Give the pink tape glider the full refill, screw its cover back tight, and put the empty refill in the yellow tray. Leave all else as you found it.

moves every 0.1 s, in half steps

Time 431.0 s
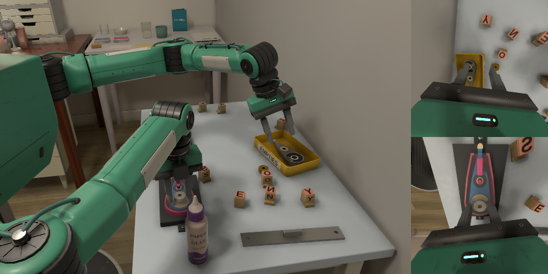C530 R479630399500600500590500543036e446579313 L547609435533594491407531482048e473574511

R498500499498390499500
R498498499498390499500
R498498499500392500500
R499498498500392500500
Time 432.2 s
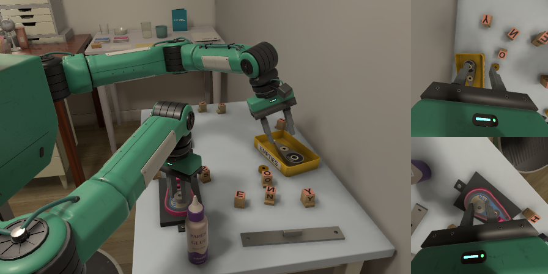C530 R479630399500600500415500552027e446578313 L547609435533594491407531482048e473574511

R498498499500524500500
R499498498500556500500
R499498498501584498500
R498498499501602498500
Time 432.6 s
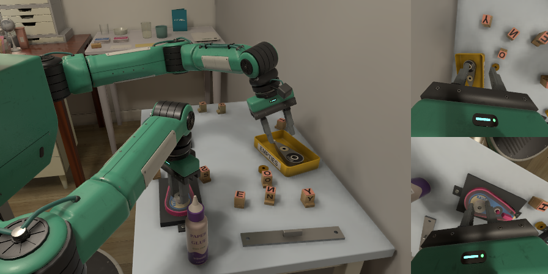C530 R479630399500600500439500579026e446578313 L547609435533594491407531482048e473574511

R499498498500608500500
R499498498502610501500
R499498498501610498500
R499498498501610498500
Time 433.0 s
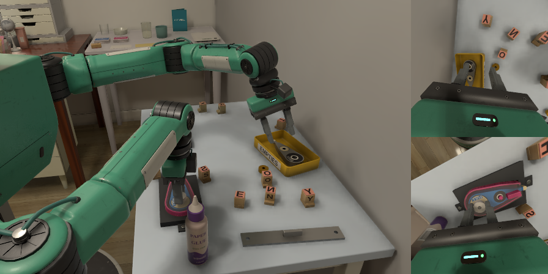C530 R479630399500600500515500599026e446579313 L547609435533594491407531482048e473574511

R499498498500610500500
R499498496500610500500
R497498495500610500500
R497498495501610498500
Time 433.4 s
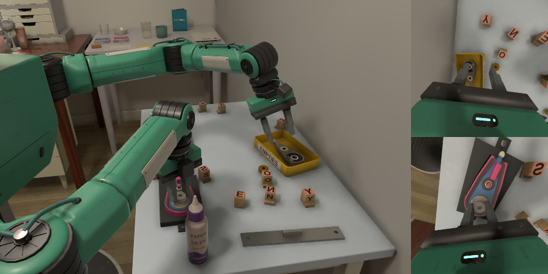C530 R480630400500600501582500557026e446580313 L547609435533594491407531482048e473574511

R497498495500610500500
R497498495500610500500
R497500495498610499500
R497500495498610501500
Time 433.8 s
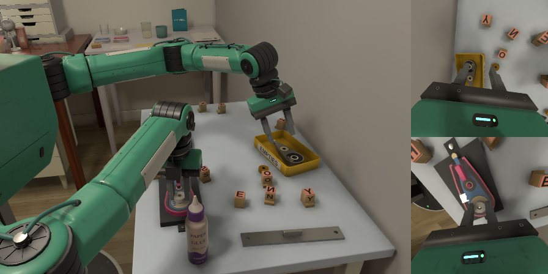C530 R480630400500600501598500479026e446580313 L547609435533594491407531482048e473574511

R497500495499610502500
R495498495500610500500
R495498495500610500500
R495500495500610500500
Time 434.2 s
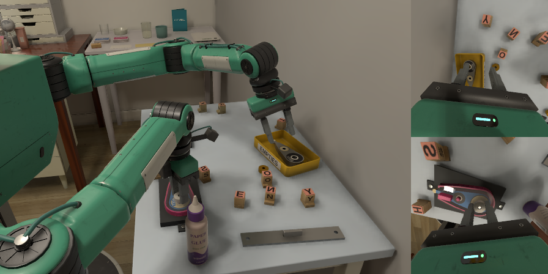C530 R480630399500600501552501415026e446581312 L547609435533594491407531482048e473574511

R495500495499610502500
R495500497499608502500
R495500497499596502500
R495500497498576501500
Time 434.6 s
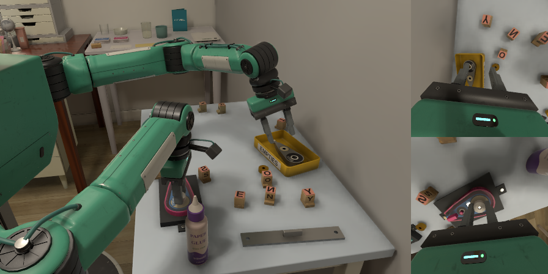C530 R480630399501600501479501402026e446582312 L547609435533594491407531482048e473574511

R495500497498546501500
hold
hold
hold
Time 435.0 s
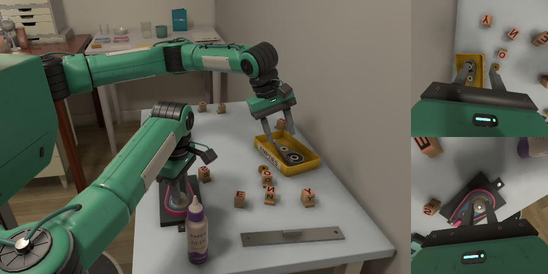C530 R480630399501600501462501407026e446582313 L547609435533594491407531482048e473574511

R495500497498504501516
hold
hold
R498498499
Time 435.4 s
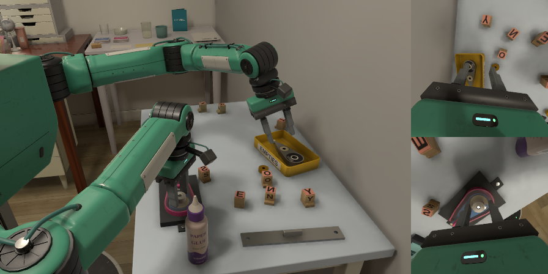C530 R479630399500600500461500408042e446582313 L547609435533594491407531482048e473574511

R498494499
R498490499
R497478497
R496460493502500499500
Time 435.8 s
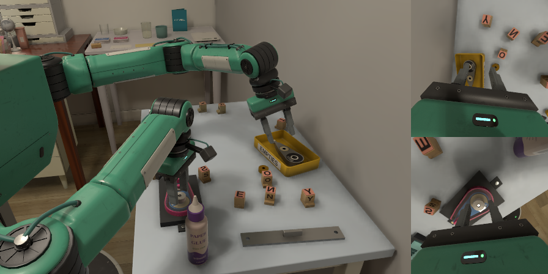C530 R479627399500600500460500408042e446581313 L547609435533594491407531482048e473574511

R493446481504500493528
R486440467506500487500
R479442455507500483500
R475444446508500479500
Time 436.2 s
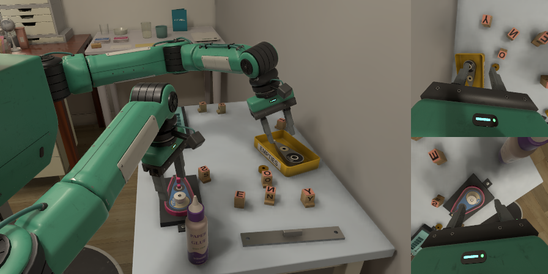C530 R476615391510599504461508408070e442575304 L547609435533594491407531482048e473574511

R474450441508500477500
R475454439508500477500
R474460441510500480500e448486430
R477468448509500482500
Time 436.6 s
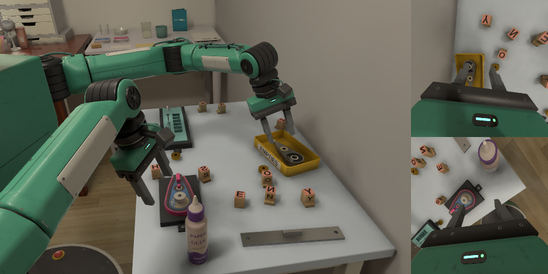C530 R471606379526596511463520409070e432572288 L547609435533594491407531482048e473574511

R482476460506500487500
R490486477502500492500
R494494490501500496500
hold
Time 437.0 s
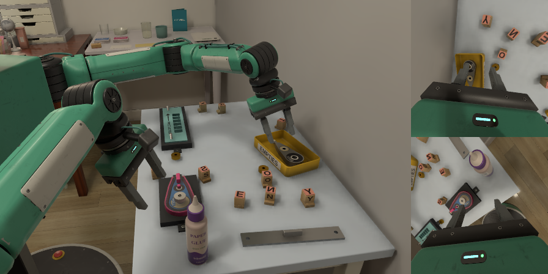C530 R469604375532594513464524410070e426571281 L547609435533594491407531482048e473574511

R498498499
hold
hold
hold
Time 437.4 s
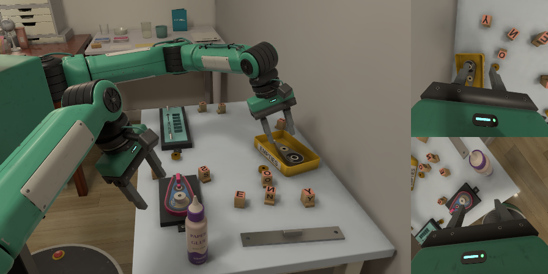C530 R470604375532594513464524410070e426571281 L547609435533594491407531482048e473574511

hold
hold
hold
hold
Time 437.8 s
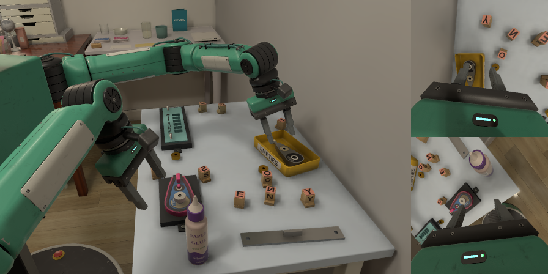C530 R470604375532594513464524410070e426571281 L547609435533594491407531482048e473574511

done
